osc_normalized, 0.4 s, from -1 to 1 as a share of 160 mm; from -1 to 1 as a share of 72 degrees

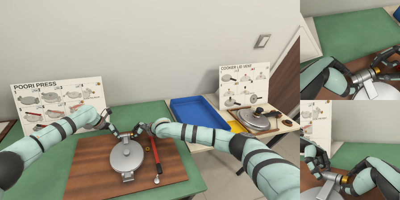R 549 -39 43, -6 74 -67, 99 -6 -15, 7, tips 13 25 104, 13 52 105, 6 38 53. L 552 32 44, -55 -57 -61, -76 3 66, 8, tips 13 -25 104, 14 -53 105, 6 -38 52. Base. Head -13 33. Camera 132 -21 610, 75 -19 -63, -23 -97 2

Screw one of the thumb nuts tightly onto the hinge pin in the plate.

[0.010, -0.008, -0.010, 0.010, 0.318, -0.002, 1.00, 0.000, 0.000, 0.000, 0.000, 0.000, 0.000, 0.000, 0.000, 0.000, -0.004, 0.005, -0.004, -0.010, -0.341, 0.001, 1.00, 0.000, 0.000, 0.000, 0.000, 0.000, 0.000, 0.000, 0.000, 0.000, 0.000, 0.000, 0.000, 0.000, 0.000]
